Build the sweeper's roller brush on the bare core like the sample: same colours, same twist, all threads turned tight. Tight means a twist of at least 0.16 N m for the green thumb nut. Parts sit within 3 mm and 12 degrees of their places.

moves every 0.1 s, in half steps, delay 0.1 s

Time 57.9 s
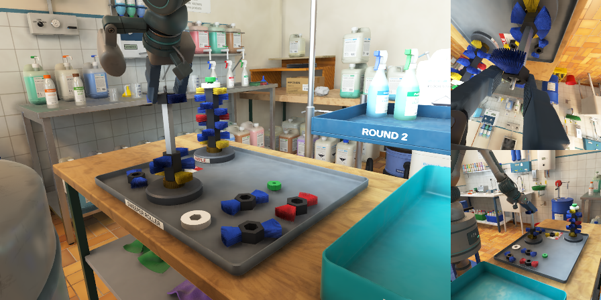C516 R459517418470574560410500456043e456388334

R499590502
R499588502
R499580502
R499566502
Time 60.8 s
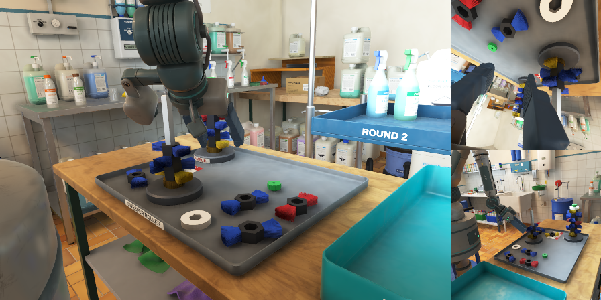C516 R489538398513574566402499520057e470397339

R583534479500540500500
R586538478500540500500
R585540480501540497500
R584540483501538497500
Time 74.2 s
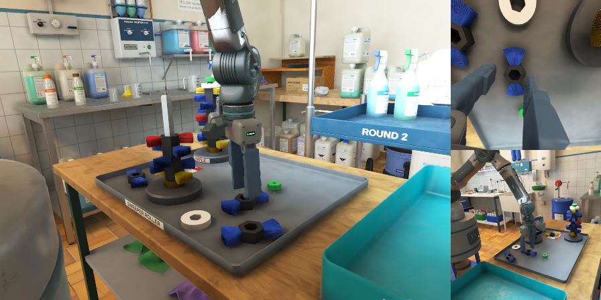C516 R504567402500600500465500594054e477421359

R499520497
R499510497
hold
hold
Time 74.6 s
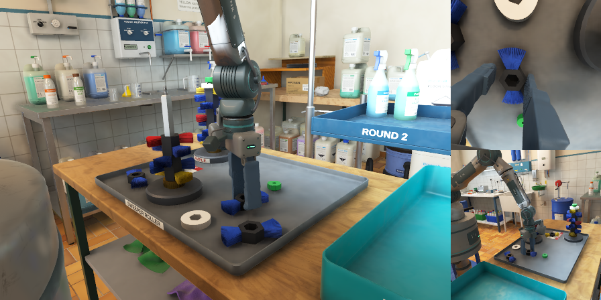C516 R504572402500600500465500594054e478425361

hold
R498498499500500500460
R498498499500500500460
R499498497500500500460
R501498498500500500460
R501498498500500500490
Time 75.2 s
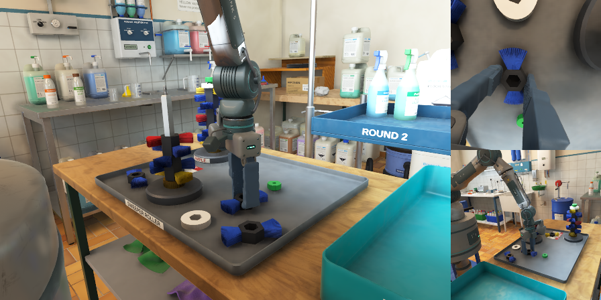C516 R504572403500600500465500594043e478425361

R498498499501500498490
R498484499501500498490
R498458499
R499428497500496500500
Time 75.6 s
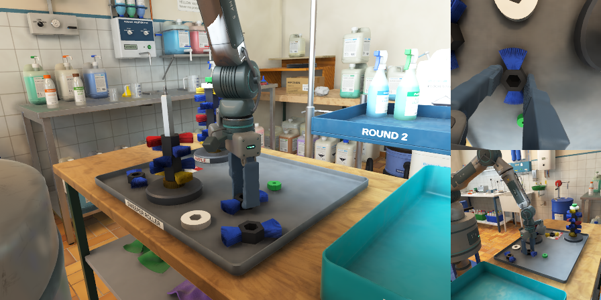C516 R504572403500600500465500594043e478425361

R500406496499486502500
R500392496499476502500
R497388497500468500500
R492390498498462499500
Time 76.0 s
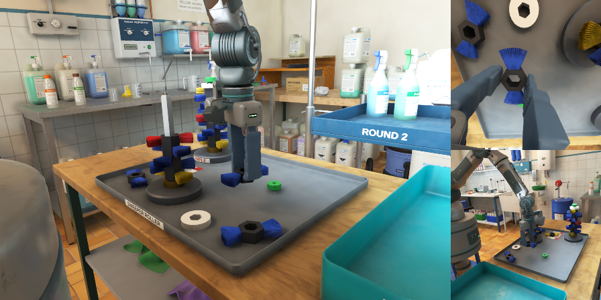C516 R504554402500600500457500590043e474412354

R487394502498460499500
R480400506499462502500
R471404508499462502500
R464410511500462500500
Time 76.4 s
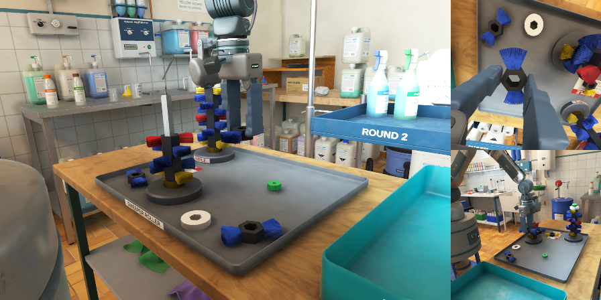C516 R502532403500600500434500575043e467400345

R455418517500462500500
R444426521500462500500
R432436526500462500500
R429446526500462500500
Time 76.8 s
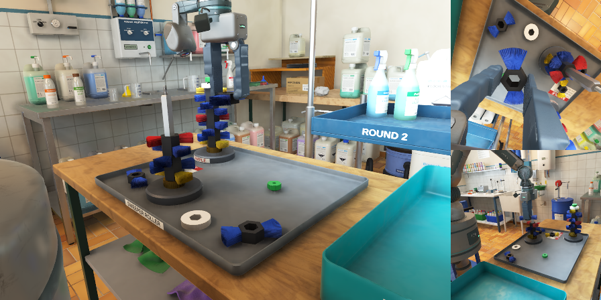C516 R493516406500600500416500554043e459392339

R434454525498462501500
R442464522498462501500
R451470518500462500500
R457476515501462502500
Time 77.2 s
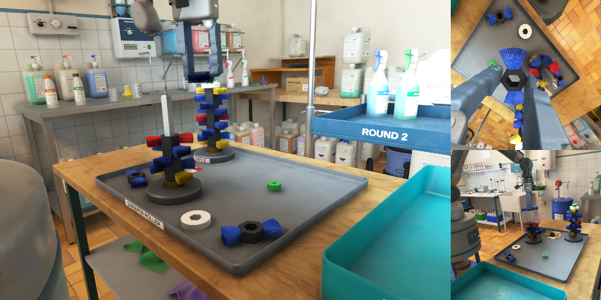C516 R480506412500600499404501529043e451389337

R462478513500462502500
R467482509500462500500
R473484508500462500500
R476486506500462500500
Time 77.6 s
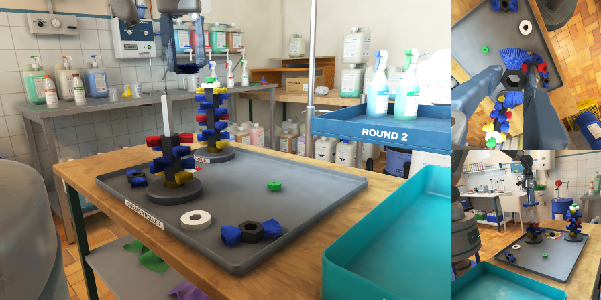C516 R472502415500600500400500501043e448388337

R478488505500462500500
R479488503502464500500
R483490505502464500500
R487494503500470500500
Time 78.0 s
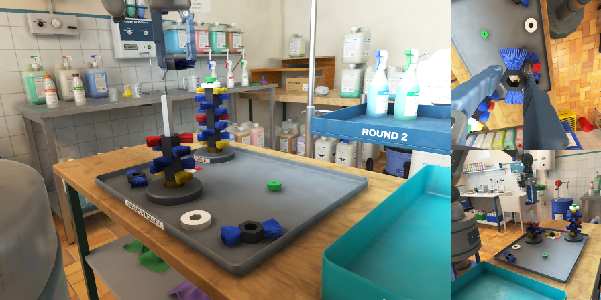C516 R467500417500600500403500474043e445387337

R491496501500476500500
R496496500500486500500
hold
hold
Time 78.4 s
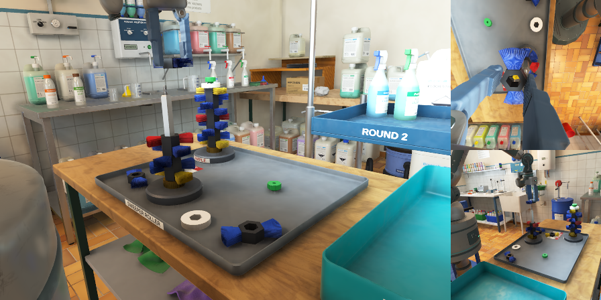C516 R465499418500600500409500458043e445387337

R499498497
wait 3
R503496495500498500500
hold
hold
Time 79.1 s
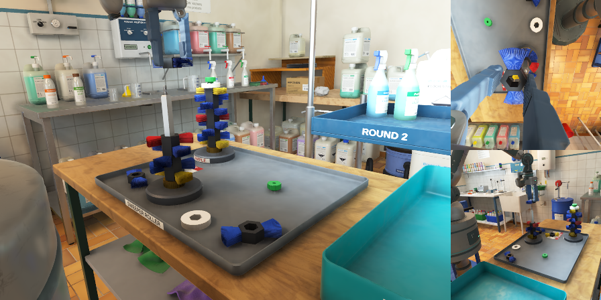C516 R465499418500600500410500457043e445387337

R499498497
hold
R497500496
R490514493500498500500
R481530489500494500500
R477542487497494501500
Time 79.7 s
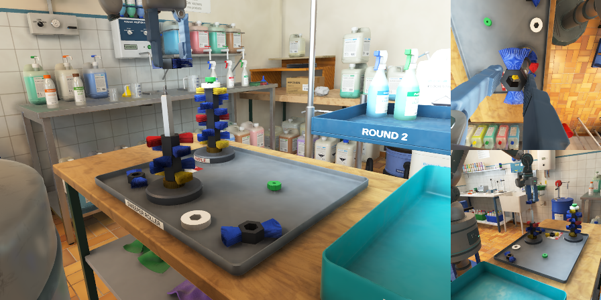C516 R464500417500600500410500456043e444387337

R480544490497494501500
R489544494
R497540496
R500528496
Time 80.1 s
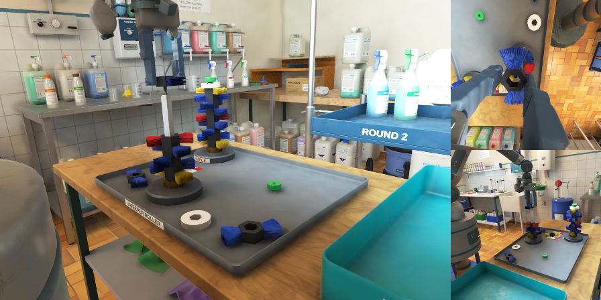C516 R460510416500600498412499453043e444390341

R500520496
R499522497
R501530498
R501552498
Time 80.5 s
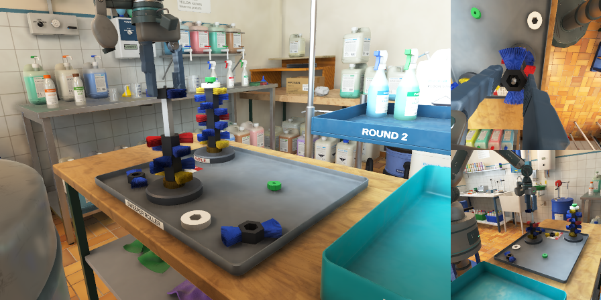C516 R460516415500600498412499453043e444392343

R501570498
R501574498
R501564498
R501546498
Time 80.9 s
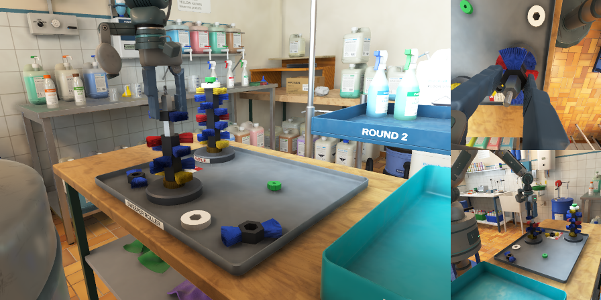C516 R460529415500600498412499453043e446397350

R501528498
R501512498
hold
hold
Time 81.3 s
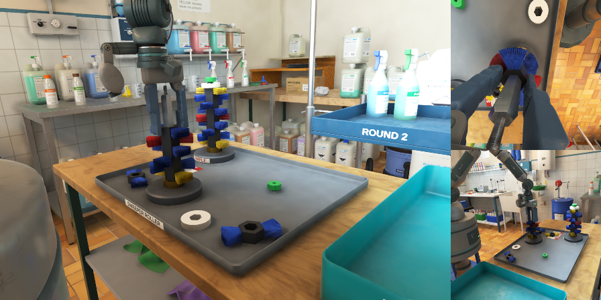C516 R460536415500600498412499453043e447401354

R501500498500500500513
hold
hold
hold
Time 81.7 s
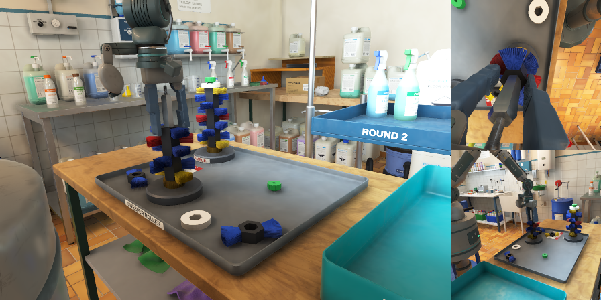C516 R460536415500600499412499453047e447401354

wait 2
R499486497
R496468495
R493450496
R491444500500502500500
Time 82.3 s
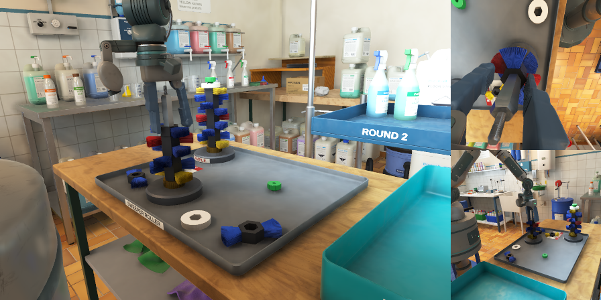C516 R460534415500600498412499453056e446399352

R483448514500508500500
R470456532500514500500
R457468545500516500500
R448486555502512501500
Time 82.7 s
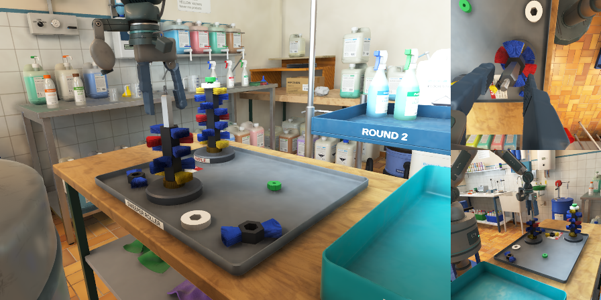C516 R456524419500600499409499458056e443396349

R444512554502508501500
R443540548502502501500
R448564539
R450580534502496501500
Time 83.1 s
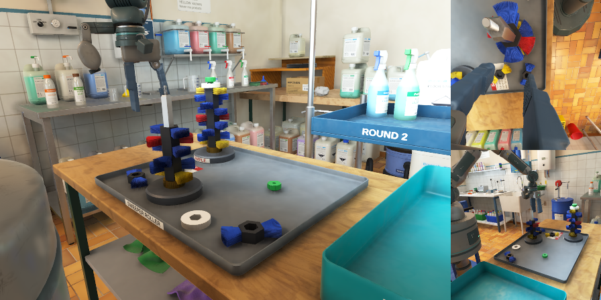C516 R445526430500600499407500463056e438401356

R452588528
R456588523502496501500
R465576516
R476556511
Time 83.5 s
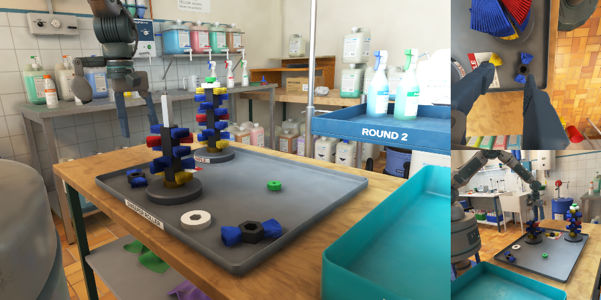C516 R435544437500600499408500461056e433414367

R487532505502498501500
R496512500
hold
hold
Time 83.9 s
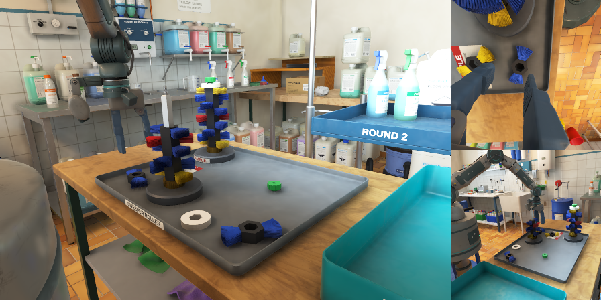C516 R432552439500600499408500460056e431420371

hold
R498518495
R497542492
R495564491
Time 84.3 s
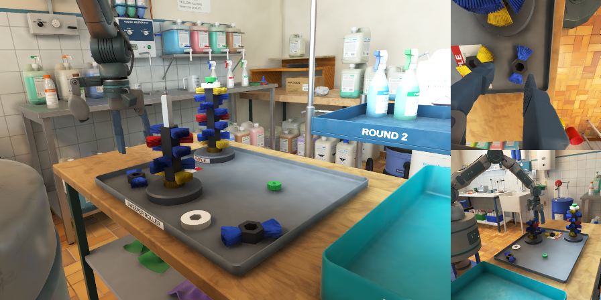C516 R431553438500600500408500460056e431421371

R497566492
R499558493
R500544496
R501530498
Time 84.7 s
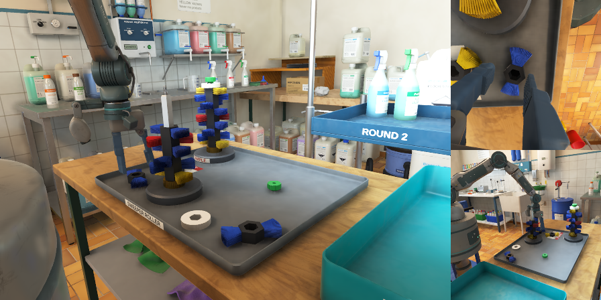C516 R431567437500600499408500460056e431429376

R502522496
R502510496
hold
hold
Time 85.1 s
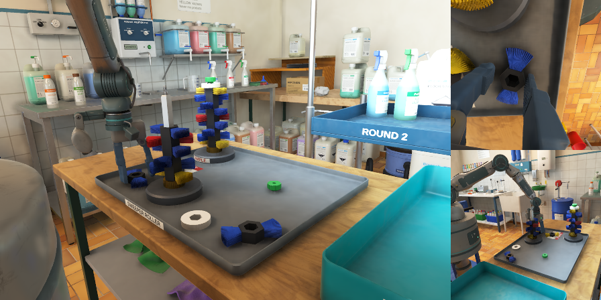C516 R431572437500600499408500460056e431433378

hold
R501498498
R501498498500500500460
R501498498500500500460
R501496498502500501460
R501496498502500501460
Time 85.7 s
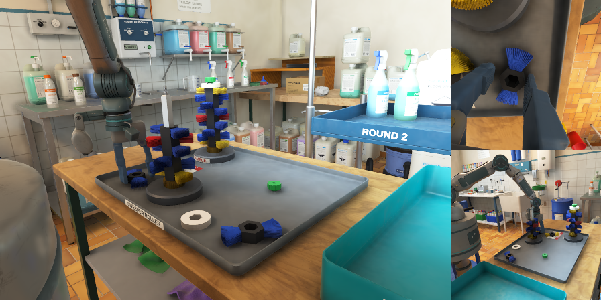C516 R431573437500600499408500460052e431433378

R501496498500500500490
R501498498500500500490
R499484497500500500490
R500456496
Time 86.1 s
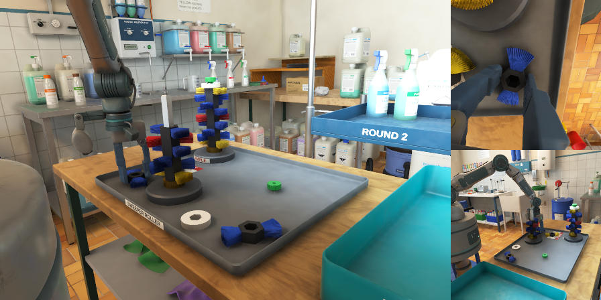C516 R431572437500600500408500460045e431433378

R503426493500504500500
R506404485500510500500
R509392478500516500500
R513386473500520500500
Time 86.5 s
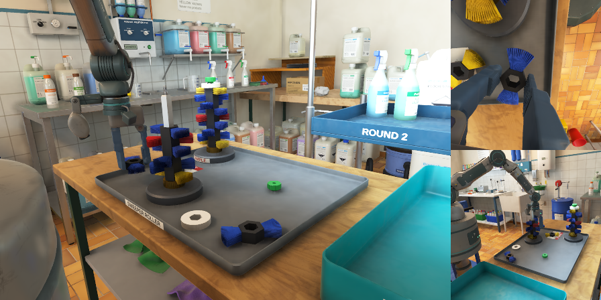C516 R431560436500600500407500463045e431423373

R515386469498524499500
R516386469498526499500
R519388468498526499500
R523388468500526502500
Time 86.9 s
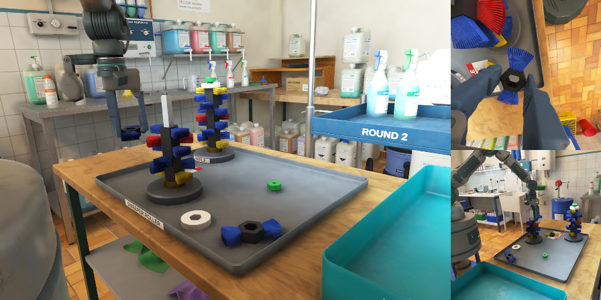C516 R434537431500600501402500478045e432406361

R528392466500528502500
R535396464498532500500
R549410465498534500500
R564428467498534500500
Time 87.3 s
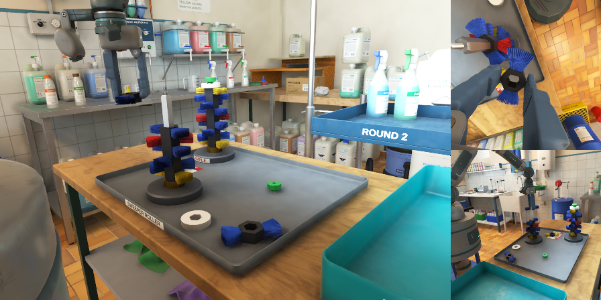C516 R439515424500600501400500499045e435393347

R583444474498532500500
R596452481500528500500
R589462487500522500500
R570474491500516498500
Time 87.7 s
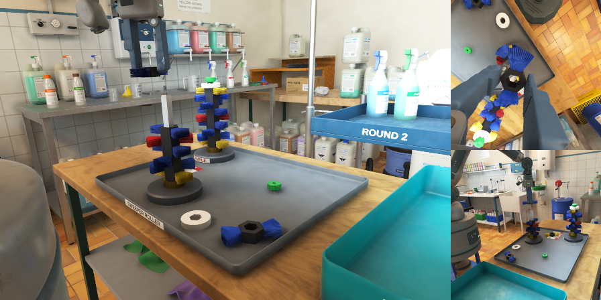C516 R452503420499600500402499519045e441388339

R542486495
R518492497
hold
hold
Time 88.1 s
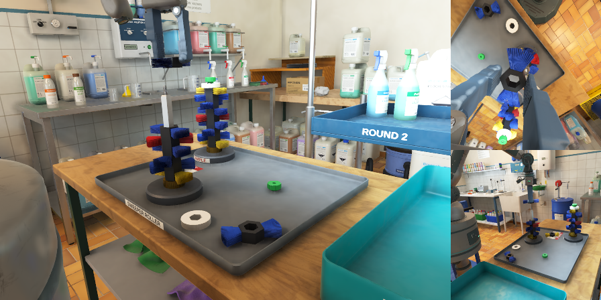C516 R465499418500600500404500529045e445388337

R498498499500502500500
hold
hold
hold
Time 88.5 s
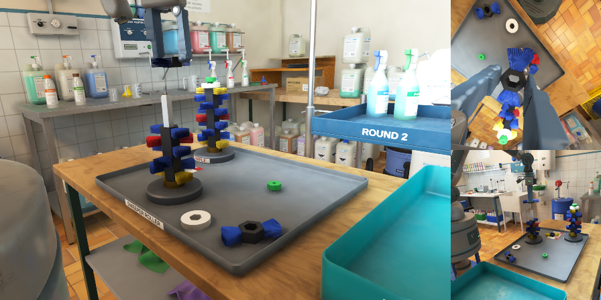C516 R465499418500600500404500529045e445388337

R489514499
R480530502501498502500
R476542503
R480542504
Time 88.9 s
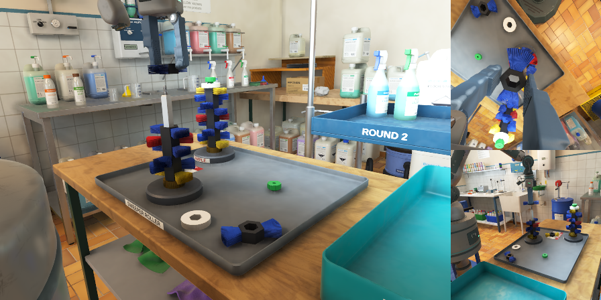C516 R462503419499600500404500529045e444389339

R488540501
R495538497
R499530496
R501522498
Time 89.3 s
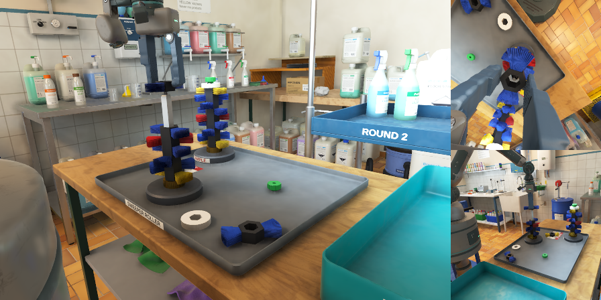C516 R460512419499600500404499529045e444391343

R501516498
R501520498
R501536498
R501552498
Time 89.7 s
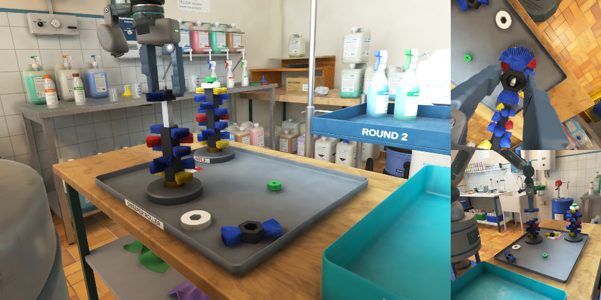C516 R460517419499600500404499529045e444393345

R501560498
R501554498
R501540498
R501524498
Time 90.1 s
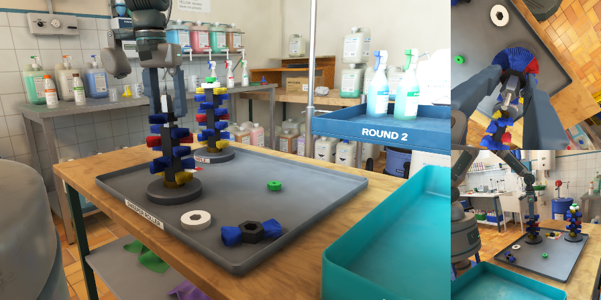C516 R460529419499600500404499529045e446398351

R501510498
hold
hold
R501500498499500502513
hold
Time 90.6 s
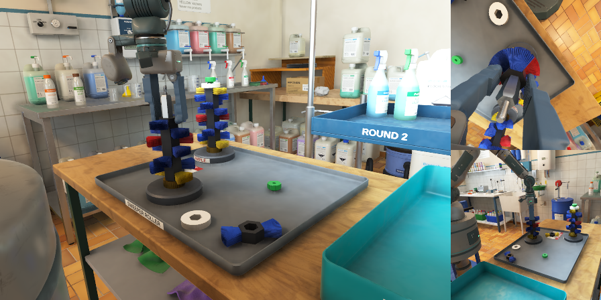C516 R460531419500600500404500529045e446399353

hold
hold
R499486498
R496468499
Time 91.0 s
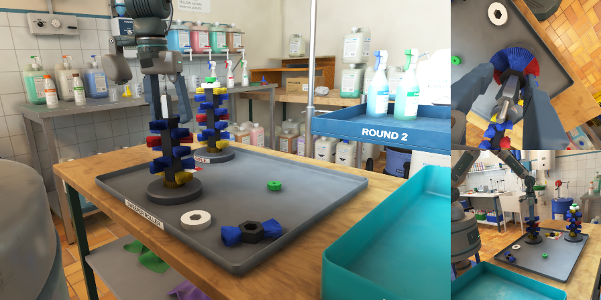C516 R460531419499600499404499529058e446400353

R495452497
R495450491500502500500
R496460474500508500500
R498476452500516500500
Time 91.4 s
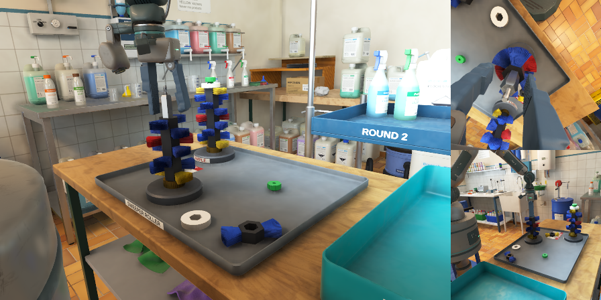C516 R459524419499600499404499529058e445396349

R503488430500524500500
R509496414500532500500
R516502409500536500500
R525506410500536500500
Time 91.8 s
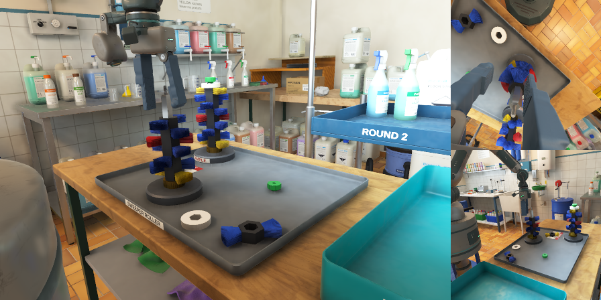C516 R459521407499600500410499544058e444389340

R537514416500536500500
R550524424499536498500
R562536433497536500500
R572544442497536500500
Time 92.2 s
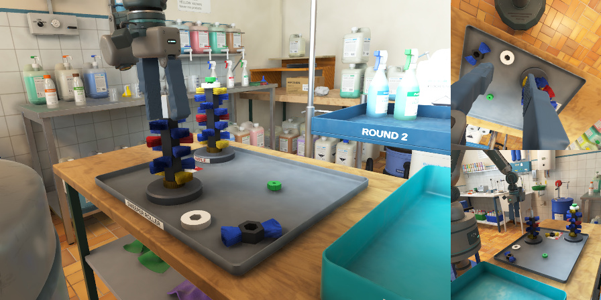C516 R466524389499600501425499566058e448385332

R579550449499536499500
R581552454500536497500
R582556459501536498500
R581558465501536498500
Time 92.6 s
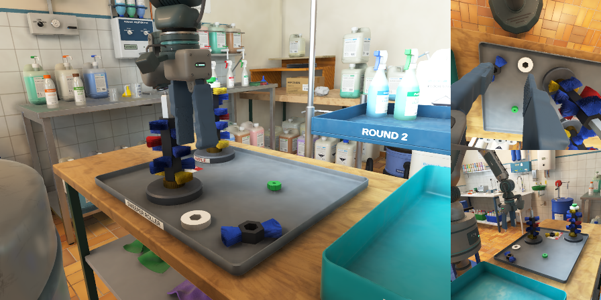C516 R482534379499600500444500583058e458389334

R580558470499536497500
R577556471499534497500
R566548478499530497500
R550534484501522498500
